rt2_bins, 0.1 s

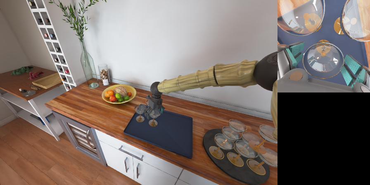R 710 176 104, 0 1 -100, 80 -60 -1, 112. Base. Camera 131 37 696, 75 35 -56, 42 -91 0

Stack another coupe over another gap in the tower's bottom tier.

0 128 128 128 128 128 128 59 128 128 128
